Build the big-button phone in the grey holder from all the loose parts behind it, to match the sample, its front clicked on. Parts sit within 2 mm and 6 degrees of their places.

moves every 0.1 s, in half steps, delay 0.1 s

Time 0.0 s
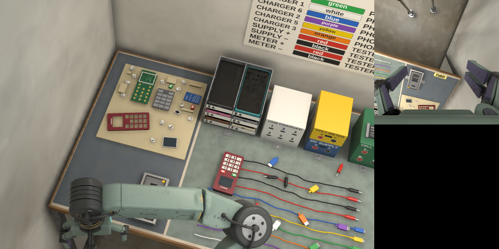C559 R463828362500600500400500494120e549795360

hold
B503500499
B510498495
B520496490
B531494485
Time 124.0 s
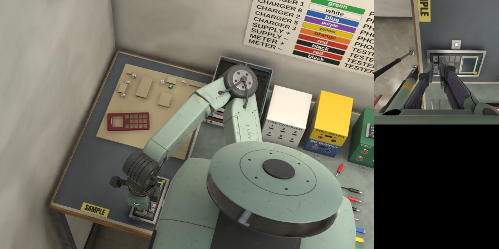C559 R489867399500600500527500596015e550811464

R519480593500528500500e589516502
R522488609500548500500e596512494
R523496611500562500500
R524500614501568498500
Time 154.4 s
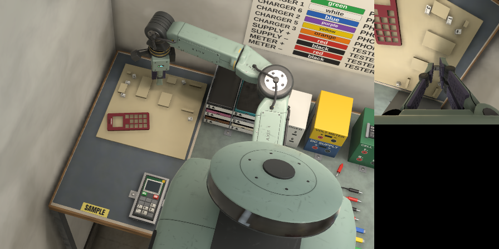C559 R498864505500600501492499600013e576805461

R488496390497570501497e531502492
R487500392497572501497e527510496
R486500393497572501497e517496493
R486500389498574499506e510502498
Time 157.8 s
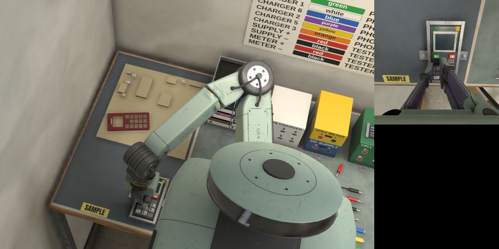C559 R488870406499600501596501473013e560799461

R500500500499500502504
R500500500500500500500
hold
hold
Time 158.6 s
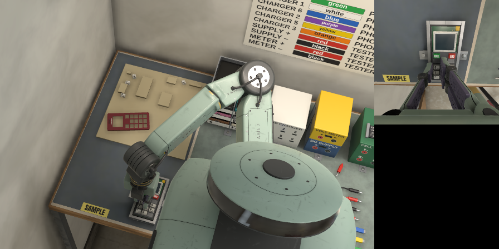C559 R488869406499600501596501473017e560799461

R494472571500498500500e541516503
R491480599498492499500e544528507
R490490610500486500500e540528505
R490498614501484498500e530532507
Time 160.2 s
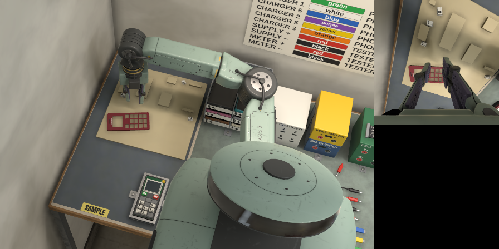C559 R479864492500600499599500513027e564814465

R488510609502492501500
R489518587
R492524559504498500500
R495520531
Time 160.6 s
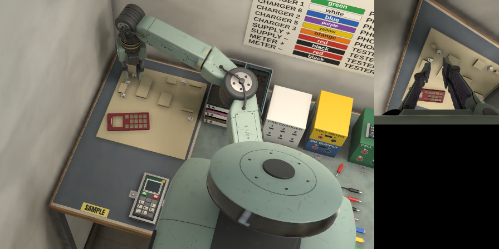C559 R477866514500600498598500519027e551817466

R495512513
R498506504
hold
hold
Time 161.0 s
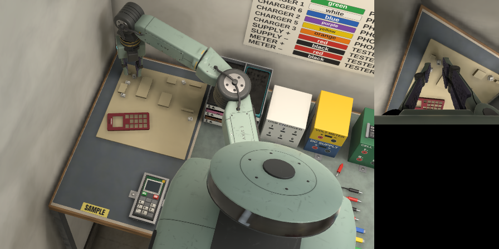C559 R476869518500600500598500520027e549818466

hold
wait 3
R498514499
R500526500
R500530500
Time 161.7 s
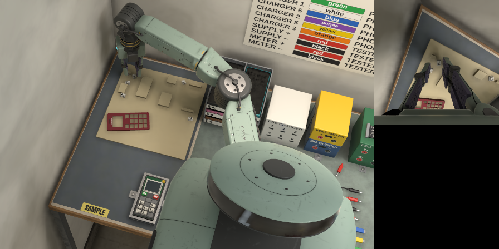C559 R476870518500600500598500520027e549818466

R500522500
R494512499
R489504499
hold
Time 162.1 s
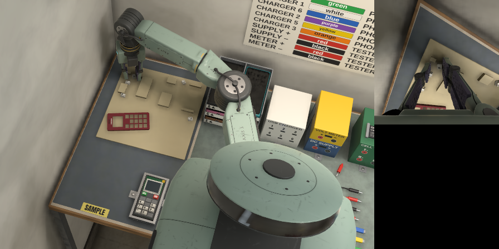C559 R475874518500600500598500520027e549821466

hold
hold
R500500500500500500482
hold
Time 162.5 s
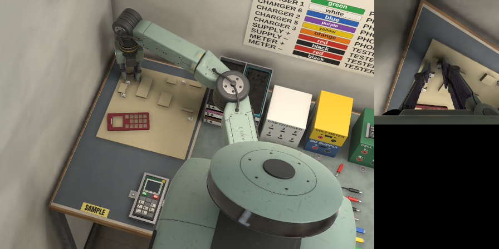C559 R474875518500600500598500520027e548821466

hold
hold
hold
R498500499500500500497
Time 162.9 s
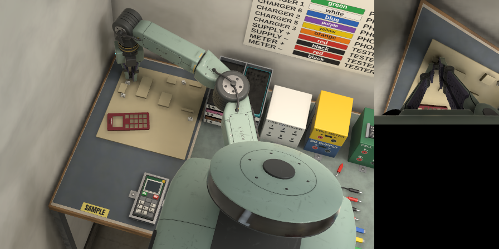C559 R475874518500600500598500519010e548821466

hold
hold
R498488499
R501474494499498502500
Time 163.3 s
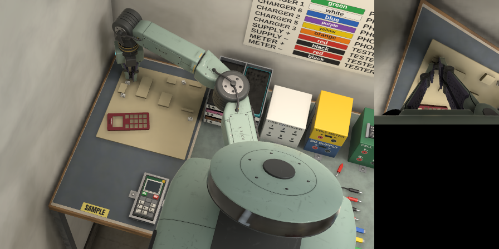C559 R474874518500600500598500519009e548821466

R505458473500494500500
R509450448500486500500
R511460427500462500500
R513476419500434500500
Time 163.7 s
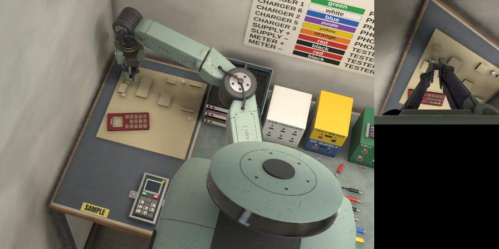C559 R475866510500600500596500527009e552817466

R513490419498418499500
R510496424498412499500
R511500427498410499500
R510500429498408499500e530514500
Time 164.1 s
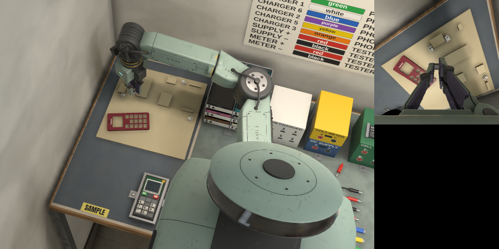C559 R478863492500600501559499581009e564815465

R512502430498410499500e527518500
R510502429498410499500
R510500429498410499500
R510500429498410499500
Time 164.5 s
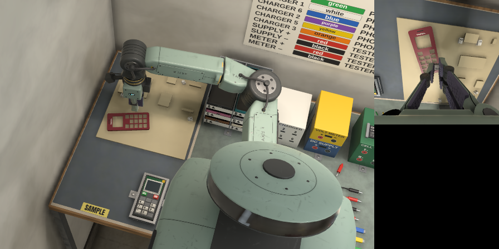C559 R481863479500600501506499600009e569817465

R512500430498410499500e519484494
R511500431498412499500e514482494
R510500429498410499500
R510502429498412499500
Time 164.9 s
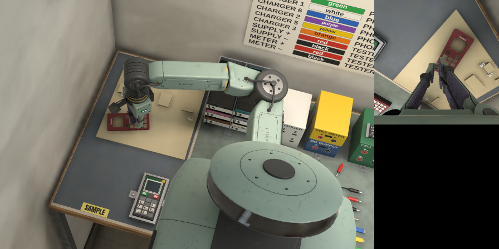C559 R483863464500600501444499583009e573816465

R509500430498414499500
R509500430498414499500e502486496
R510500429498412499500e502482496
R511500431498412499500
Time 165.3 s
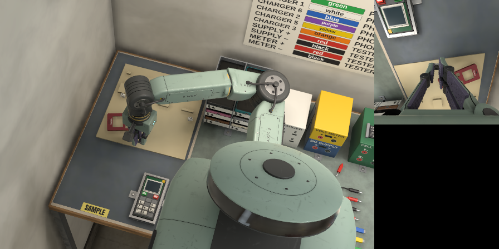C559 R486863449500600501406499533009e574816465

R509500430498412499500
R509500430500412500500
R510500429500410500500e489488499
R510500429498412499500e488480498
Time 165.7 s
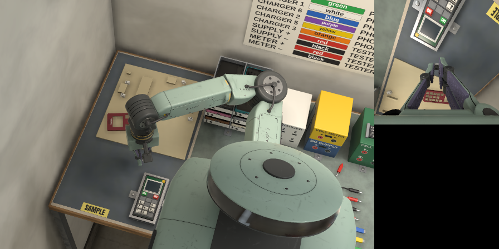C559 R488863434499600501405500470009e572818465

R510500429498412499500e480498503
R511500427498412499500e469518508
R511502422500412500500
R511504413500418500500
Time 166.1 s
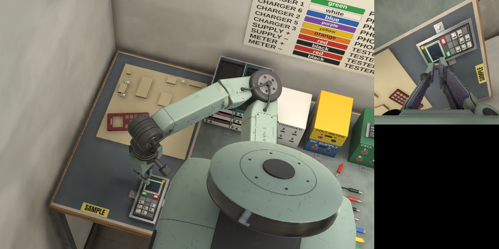C559 R491863419500600500442500418009e568817465

R513508405498446499500
R516514400498472499500
R510524424
R507530456
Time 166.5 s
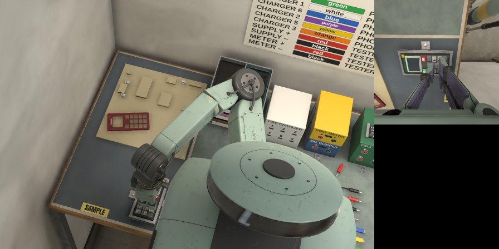C559 R494866400500600501474501404009e556817466

R503524481
R501514494
R498506499
hold
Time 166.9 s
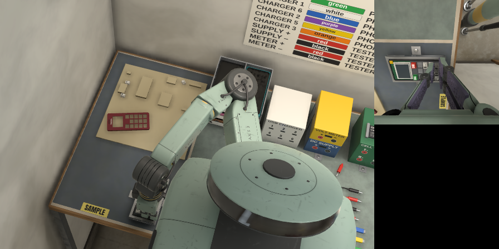C559 R495870396500600500473500404009e551818466

hold
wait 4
R500500500502500501500
R503500499
R503500499501500503500
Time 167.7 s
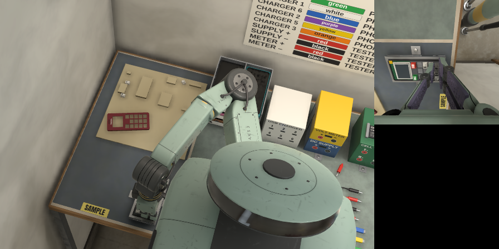C559 R494870396499600500473500404009e551818466

hold
hold
hold
hold
R500500500500500500504
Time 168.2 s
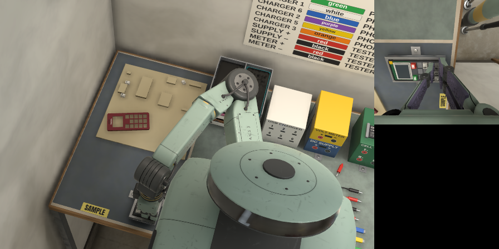C559 R495870396498600501473500404009e552818466

hold
hold
hold
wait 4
R499488502
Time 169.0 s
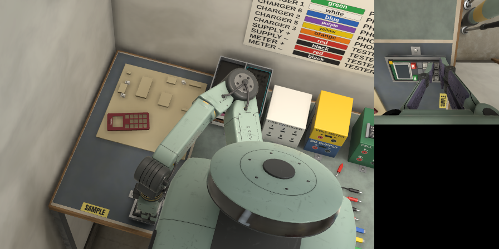C559 R495870396498600501473500404013e552818466

R499476511500500500504
R493470539500508500500
R488472570500520500500
R485482585500546500500
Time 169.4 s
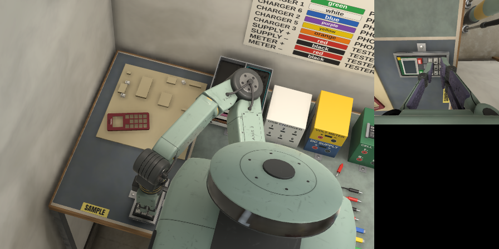C559 R494865401498600501469500405017e555817466

R486490583500574500500
R488496575500588500500
R489498569500592500500
R489500564500590500500
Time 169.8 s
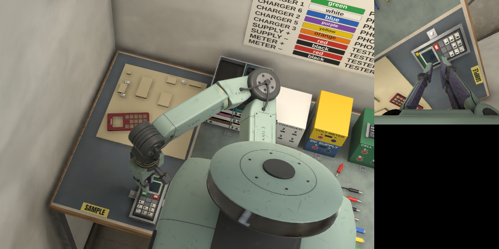C559 R491863418499600500425499433017e566815465

R489500564500590500500
R489500564499590502500
R489500564499590502500
R490500562500590500500
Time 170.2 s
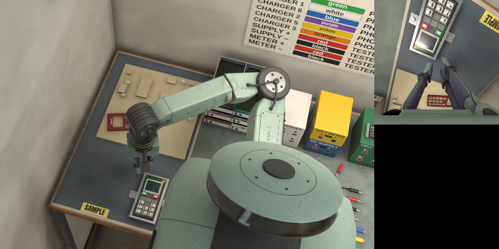C559 R488863432499600500400499494017e573809463

R489500564500592500500
R489500564502590501500
R489500564500590500500
R490498562500588500500
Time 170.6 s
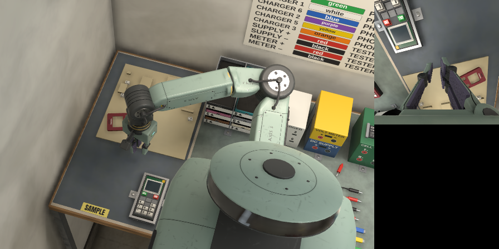C559 R485863445500600500417499556017e575804461

R489498564501590503500e497502501
R489500564502590501500e494518508
R489502564500590500500e491508504
R489500564500592500500e488490498
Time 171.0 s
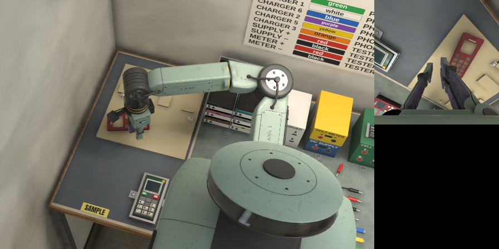C559 R483863459499600500469500595017e574804461

R489500564500592500500
R487498563502590501500e483510507
R487500563502590501500e484518510
R489502564500590500500e481508506
